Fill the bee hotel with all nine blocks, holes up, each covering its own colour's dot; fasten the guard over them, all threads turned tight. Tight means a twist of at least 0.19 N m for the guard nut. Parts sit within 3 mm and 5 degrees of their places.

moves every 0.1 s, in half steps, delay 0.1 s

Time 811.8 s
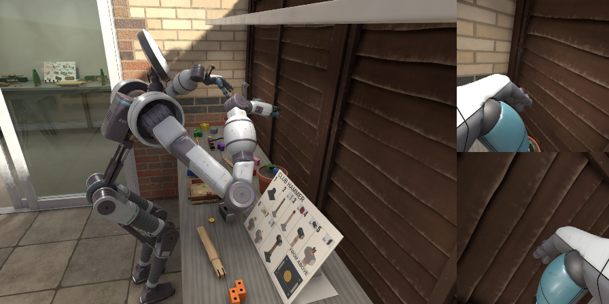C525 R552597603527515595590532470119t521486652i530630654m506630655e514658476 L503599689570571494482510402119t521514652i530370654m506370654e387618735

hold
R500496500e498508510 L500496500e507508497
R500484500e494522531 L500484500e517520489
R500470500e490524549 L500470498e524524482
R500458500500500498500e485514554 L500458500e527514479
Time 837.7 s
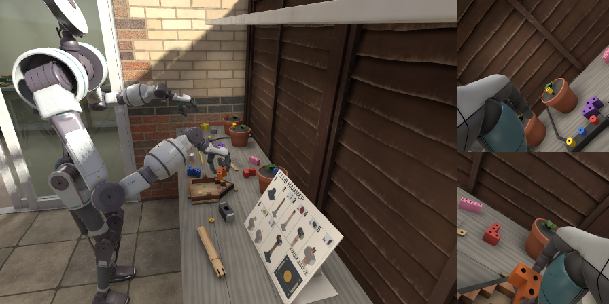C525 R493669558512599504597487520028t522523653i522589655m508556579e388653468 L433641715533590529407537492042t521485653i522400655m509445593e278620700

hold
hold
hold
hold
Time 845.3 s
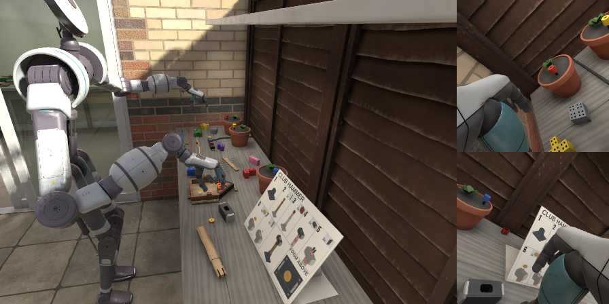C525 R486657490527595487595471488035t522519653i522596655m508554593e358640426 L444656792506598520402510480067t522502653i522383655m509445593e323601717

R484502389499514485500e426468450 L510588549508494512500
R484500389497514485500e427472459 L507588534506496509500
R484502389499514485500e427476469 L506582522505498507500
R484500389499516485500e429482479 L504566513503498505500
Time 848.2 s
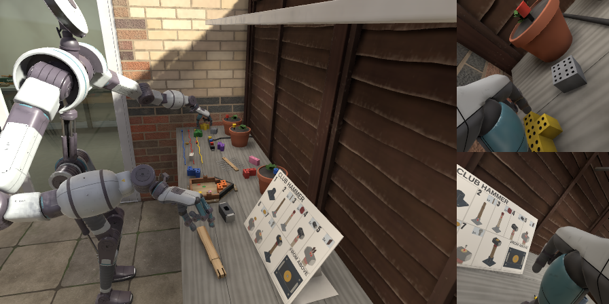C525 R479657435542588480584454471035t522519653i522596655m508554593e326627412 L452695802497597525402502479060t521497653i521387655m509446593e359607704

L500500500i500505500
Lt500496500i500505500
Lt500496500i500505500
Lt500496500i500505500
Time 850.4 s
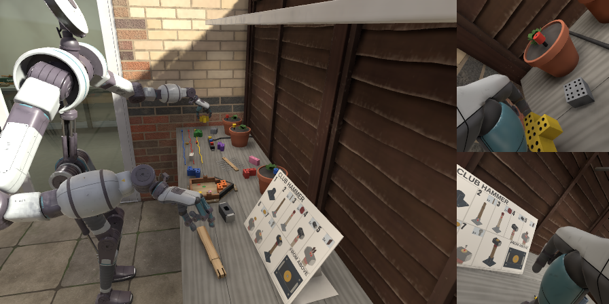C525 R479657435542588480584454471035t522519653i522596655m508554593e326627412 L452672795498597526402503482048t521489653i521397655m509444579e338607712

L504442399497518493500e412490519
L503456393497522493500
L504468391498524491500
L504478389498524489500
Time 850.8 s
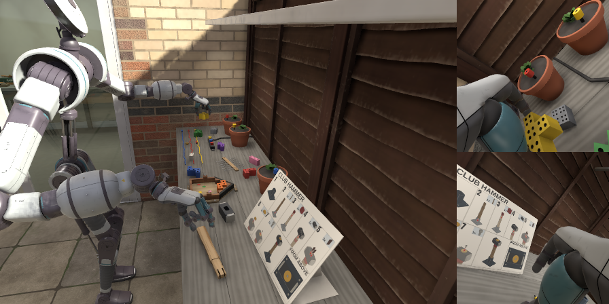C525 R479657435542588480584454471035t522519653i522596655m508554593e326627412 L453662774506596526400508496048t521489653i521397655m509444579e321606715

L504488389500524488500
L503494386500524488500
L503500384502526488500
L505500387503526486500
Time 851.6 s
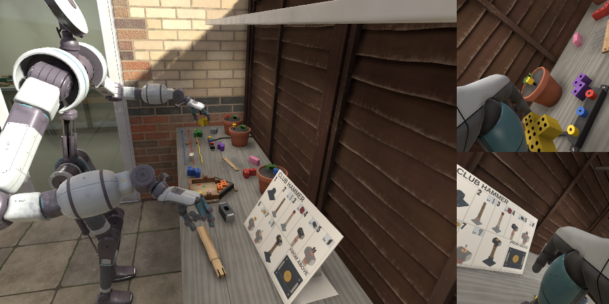C525 R479657435542588480584454471035t522519653i522596655m508554593e326627412 L455661727530592525407523530048t521489653i521397655m509444579e303608713

L505502387506524491500
L505500387506522493500
L503502384506522493500
L505502385507522495500
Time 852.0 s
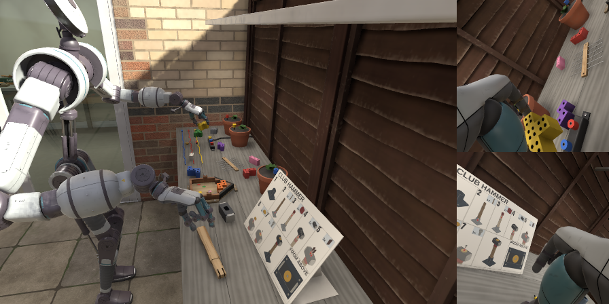C525 R479657435542588480584454471035t522519653i522596655m508554593e326627412 L456661704540589524415526545048t521489653i521397655m509444579e301612711

L505500387507524497500e511526486
L505502387506522499500e517528485
L505502385506522499500e522528484
L507500385506522501500e529528486
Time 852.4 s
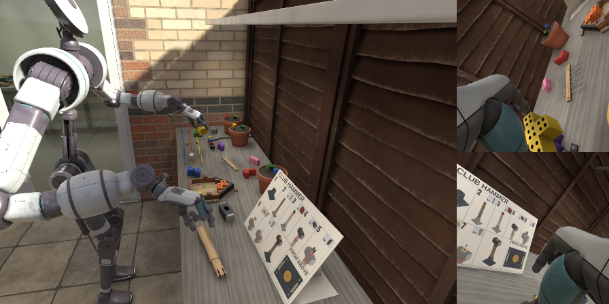C525 R479657435542588480584454471035t522519653i522596655m508554593e326627412 L457661680544587523423524559048t521489653i521397655m509444579e304618707

L507498385505522503500e538528483
L505502387505522507500e542528482
L507498387505522507500
L507500387504522509500
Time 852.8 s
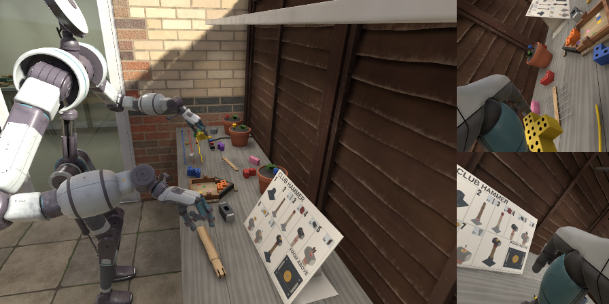C525 R479657435542588480584453471035t522519653i522596655m508554593e326627412 L458660657545587520432519571048t521489653i521397655m509444579e312624704

L507502387504522511500
L509498387502522511500
L509498387502520513500
L507500387502520513500
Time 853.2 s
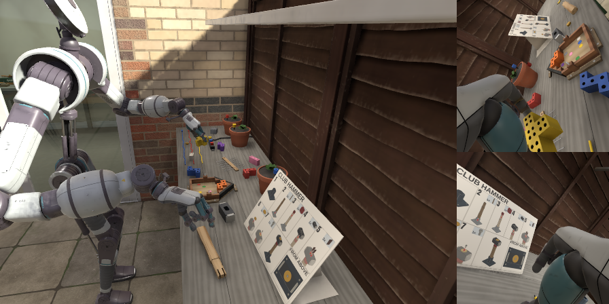C525 R479657435542588480584454471035t522519653i522596655m508554593e326627412 L460661633541590516443512581048t521489653i521397655m509444579e326630698

L507498385502522513500e578532457
L507498387501522515500e581530453
L509498387499522514500
L509498387500522512500
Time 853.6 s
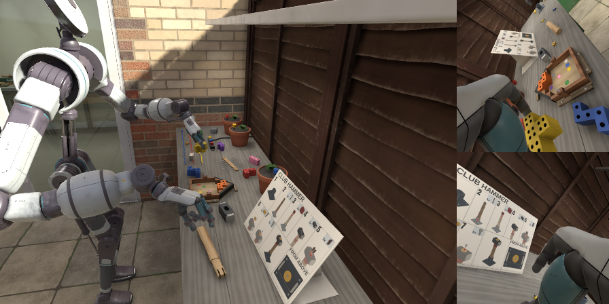C525 R479657435542588479584454471035t522519653i522596655m508554593e326628412 L461661610535593511455506589048t521489653i521397655m509444579e342636689

L509502387500524512500
L509502387500524510500
L508508389500522510500
L506516389500520508500
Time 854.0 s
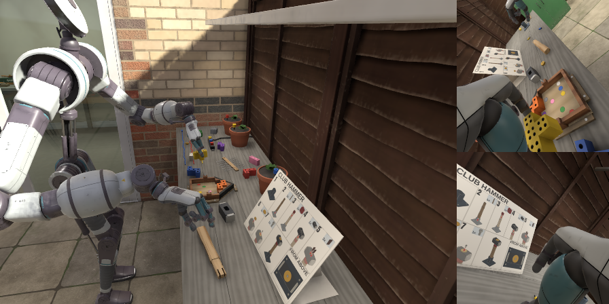C525 R479657435542588479584454471035t522519653i522596655m508554593e326627412 L462662587529596507470503595048t521489653i521397655m509444579e358639677

L506528391499518506500
L505538397499514506500e543526429
L505546413499510504500e530526435
L504550431500508502500
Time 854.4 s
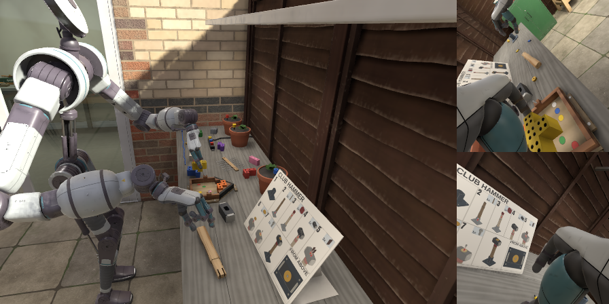C525 R479658435542589480584454471035t522519653i522596655m508554593e326627412 L463669566525597504480501598048t521489653i521397655m509444579e368644663

L503550456
L500546471498502500500
L498534487
L499522496
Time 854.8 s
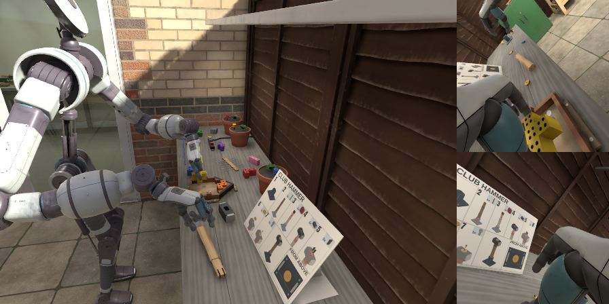C525 R479657435542588480584454471035t522519653i522596655m508554593e326627412 L463679559525597503482502598048t521489653i521397655m509444579e368647658

L500510500500500500500
hold
hold
hold
L502500500
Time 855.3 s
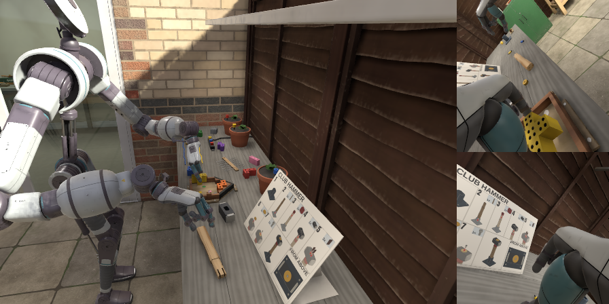C525 R479657435542588480584454471035t522519653i522596655m508554593e326627412 L464680559525597503482502598048t521489653i521397655m509444579e368647658

L502504498498500500500
L505506497
L505508497498500500500
L505506497498500500500
L500510498
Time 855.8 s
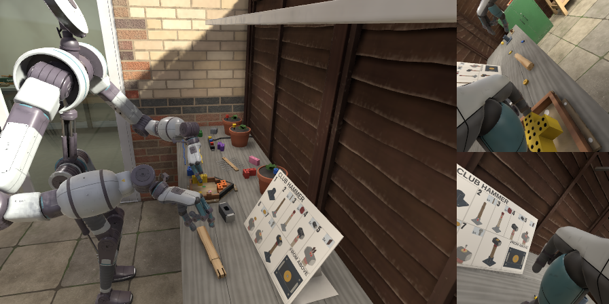C525 R479657435542588480584454471035t522519653i522596655m508554593e326627412 L465681558525597502482503598048t521489653i521397655m509444579e368647657

L500512500
L498512502
L500510502
L500512500
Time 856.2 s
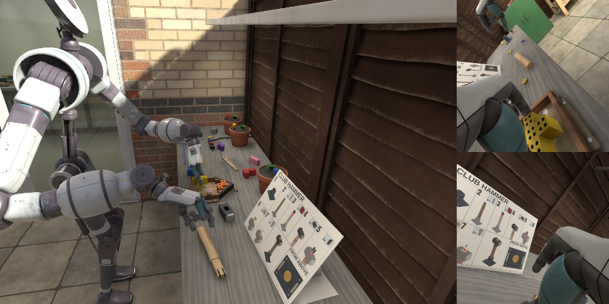C525 R479657435542588480584454471035t522519653i522596655m508554593e326627412 L464683558525597501482503598048t521489653i521397655m509444579e367648657

L500512500t499486499i502513499
L500512500
L500510500
L500512500
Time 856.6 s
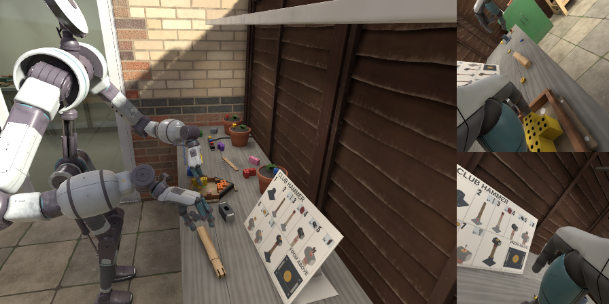C525 R479657435542588480584454471035t522519653i522596655m508554593e326627412 L465686558525597501482503598048t520489653i522397655m509444579e366648657

L498512500
L498512500
L498510500
L500510500t502486499
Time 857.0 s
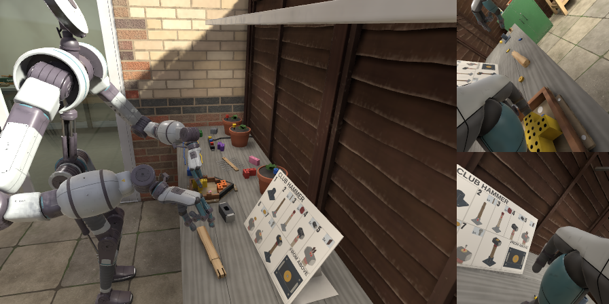C525 R479657435542588480584454471035t522519653i522596655m508554593e326627412 L464688558525597501482503598048t520489653i522397655m509444579e365649656

L500512500
L500512500
L498512500
L498510500
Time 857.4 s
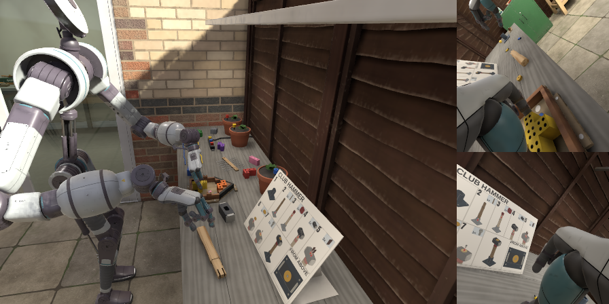C525 R479657435542588480584454471035t522519653i522596655m508554593e326627412 L464691558525597501482503598048t521489653i522397655m509444579e365649656

L498508500
L500506500
hold
hold
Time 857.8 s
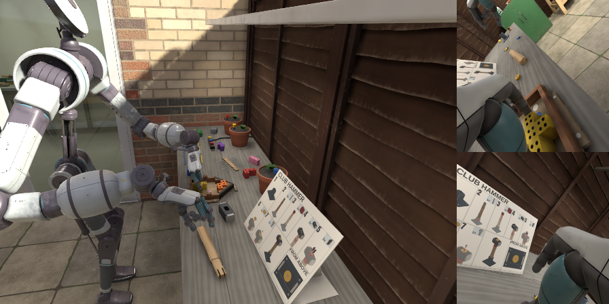C525 R479657435542588480584454471035t522519653i522596655m508554593e326627412 L464693558525597501482503598048t521489653i522397655m509444579e364650656

hold
Lt500493500i500507500
Lt500501500i500501500
Li500499500
hold
Lt500501500i500499500
Li500499500
Lt500504500i500495500m500500501
Lm500501506
Lt501501500i500497500m500502509
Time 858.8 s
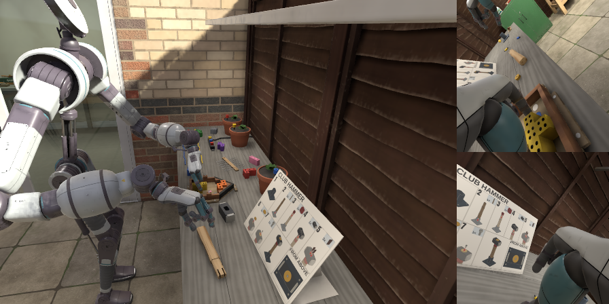C525 R479657435542588480584454471035t522519653i522596655m508554593e326627412 L464692558525597501482503598055t521493653i522392655m509444580e364650656

Lm500502509
Lm500500507
hold
Lm500499503
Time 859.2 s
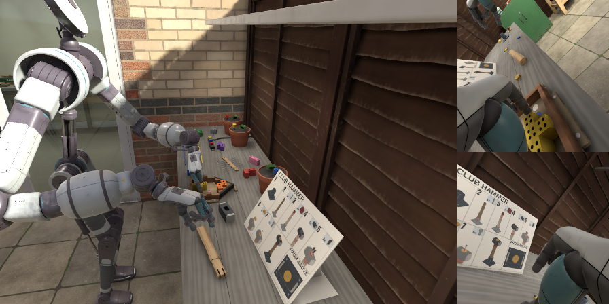C525 R479657435542588480584454471035t522519653i522596655m508554593e326627412 L464692558525597501482503598055t522494653i522391655m509446591e364650656

hold
hold
L500490500
L500476502t500497500i500502500
L499452504t500493500i500506500
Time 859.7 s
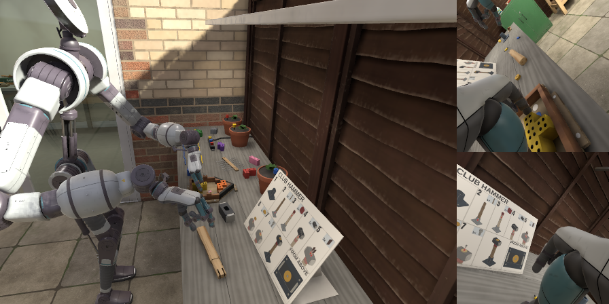C525 R479657435542588480584454471035t522519653i522596655m508554593e326627412 L464691558525597501482503598055t522494653i522391655m509445593e365649656

L498436512500498500500t500490500i500509500
L493430535496488499500t500489500i500510500
L485438562492476498500t500489500i500510500
L478458579490468498500t499500500i500502500e431506547
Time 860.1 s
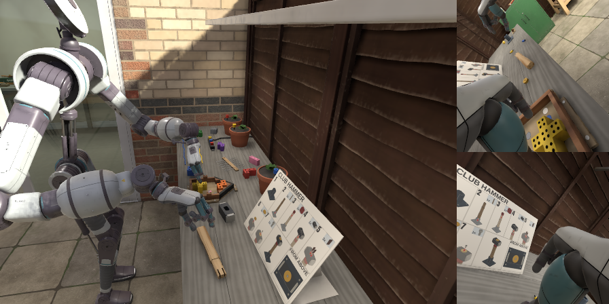C525 R479657435542588480584454471035t522519653i522596655m508554593e326627412 L463679563525597501477505597038t522482653i522401655m509445593e362647662

L477470581488466498500t500496500i500505500m500500498e422510541
L478484579488464498500t500501500i500502500m500501500
L480490580489462496500t500496500i500504500m500500501
L479496582489462496500t500499500m500500501
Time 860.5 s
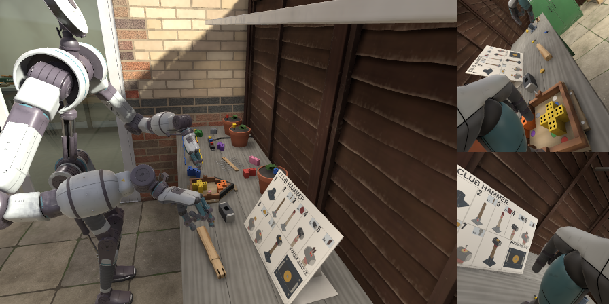C525 R479657435542588480584454471035t522519653i522596655m508554593e326627412 L459673579527596500454513588033t521479653i522406655m509446592e346649670

L477498581488464498500t501493499i501507499m500500498
L477500581490464500500t500499500i500501500m500500501
L479500582490464500500t500498500i500502500m500500501
L481502582491464502500t500501501i500498501e424506505
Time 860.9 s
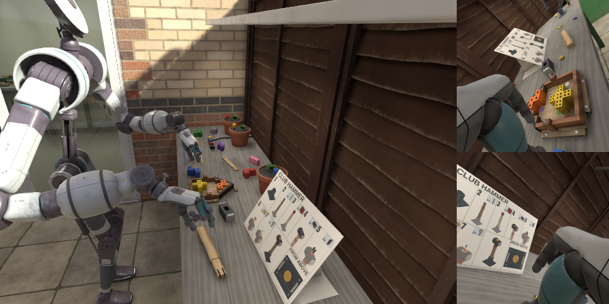C525 R479657435542588480584454471035t522519653i522596655m508554593e326627412 L454672596528596499433520571027t522475653i522410654m509446592e329650675

L481502582491464504500i500499500e431506500
L480500580492464509500
L480502580492462511500
L482500578494462511500
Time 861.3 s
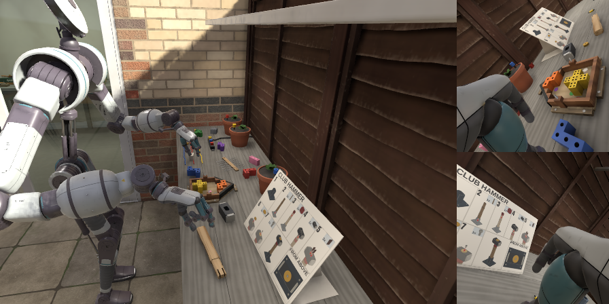C525 R479657435542588480584454471035t522519653i522596655m508554593e326627412 L450672612524597498416521551028t522476654i522409655m509446593e316650676

L482502578495464513500
L485502576495464513500
L485506574497464514500
L483514572497464516500
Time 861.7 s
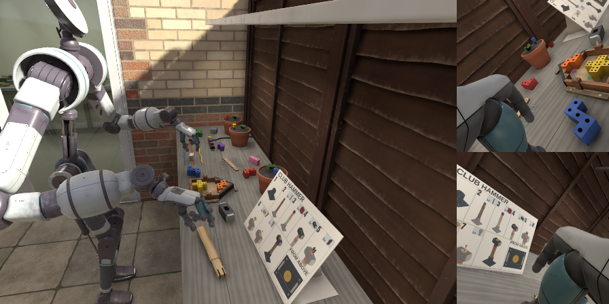C525 R479657435542588480584454471035t522519653i522596655m508554593e326627412 L446673628516599499405516526028t522476654i522409654m509446593e310651675

L483516572499466514500
L485522566500470512500
L486528558500474510500
L490532549500480508500e486508487
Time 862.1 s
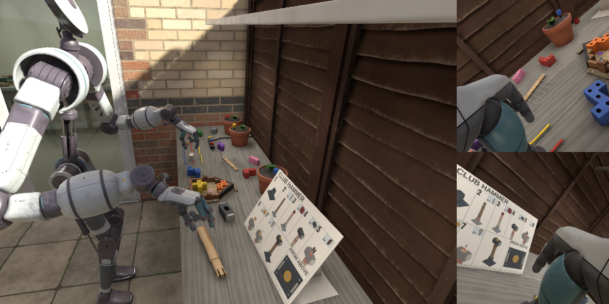C525 R479657435542588480584454471035t522519653i522596655m508554593e326627412 L443676643507600499400507504028t522476654i522409654m509446593e306651674

L493534535501488504500e486506487
L496530522502494502500
L498520510
L500512502
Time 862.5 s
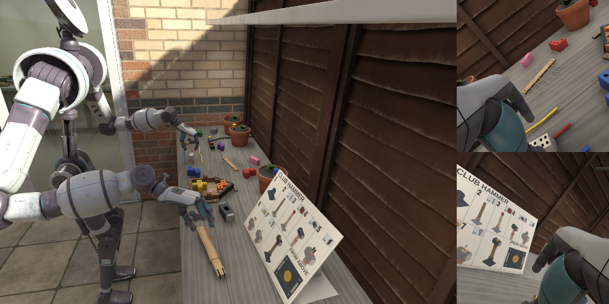C525 R479657435542588480584454471035t522519653i522596655m508554593e326627412 L441683649504600500400504496028t522476654i522409654m509446593e304652672

hold
hold
hold
L500506500
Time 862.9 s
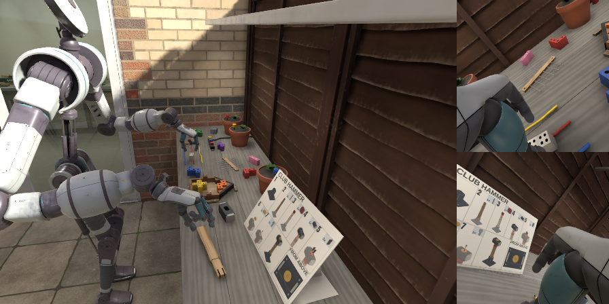C525 R479657435542588480584454471035t522519653i522596655m508554593e326627412 L441684649504600500400504496028t522476654i522409654m509446593e304652672

L502514500500502500500t500497500i500501500
L502528500500504500500t500495499i500504500
L504536503500504500500i500503500m500500499
L502538502t500499500i499500500m500499500
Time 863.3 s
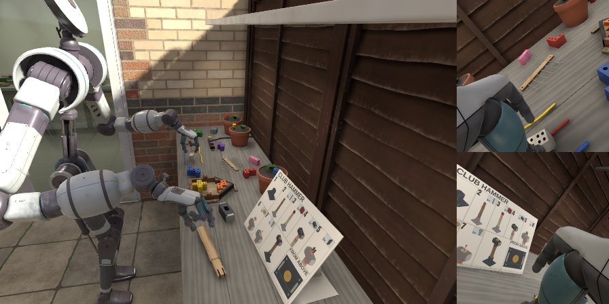C525 R479657435542588480584454471035t522519653i522596655m508554593e326627412 L442688649504600500400504498023t522472653i522411655m509446593e303652672

L500530500t500502500i500499500m500499500
L500522500t500497500i501505500m500500499
L500514500t500499500i500501500m500501500
L500508500t500498500i500501500
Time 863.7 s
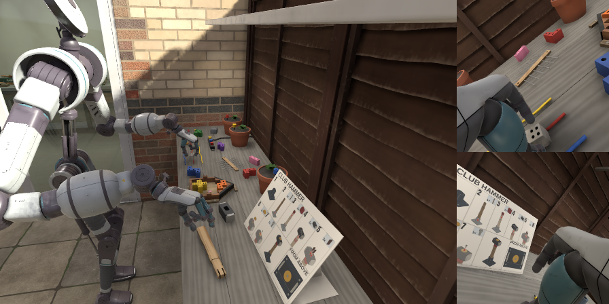C525 R479657435542588480584454471035t522519653i522596655m508554593e326627412 L442693650504600500400504498021t522471653i523413655m509446592e302653671

Lt499501500m500500501
hold
Lt500499500i500501500
Lt500496500i500504500
hold
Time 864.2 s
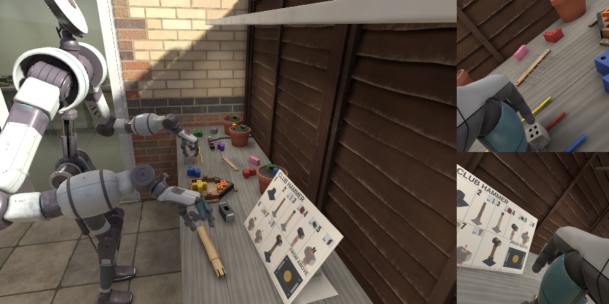C525 R479657435542588480584454471035t522519653i522596655m508554593e326627412 L442694650504600500400504498019t521470653i523414655m509446593e302653670

Lt500496500i500504500
Lt500497500i500504500
Lt500497500i501504500
Lt500497500i501505500
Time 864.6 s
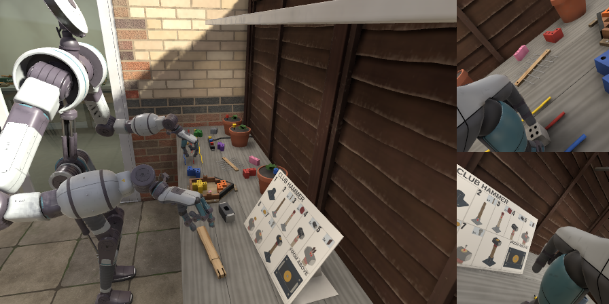C525 R479657435542588480584454471035t522519653i522596655m508554593e326627412 L442694650504600500400504498013t522465653i523419655m509446593e302653670

Lt500497500i501504500
Lt500496500i500504500
Lt500498499i500502499m500500499
Lt501493498i501507498m500500497
Lt501489497i502511497m500501496
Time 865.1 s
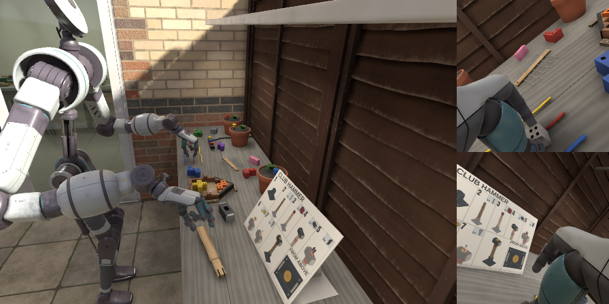C525 R479657435542588480584454471035t522519653i522596655m508554593e326627412 L442694650504600500400504498010t522464653i524422655m509446592e302653670

Lt501489497i502511497m500500496
Lt501488497i502512497m500500496
Li501511497m500500496
Lm500500496
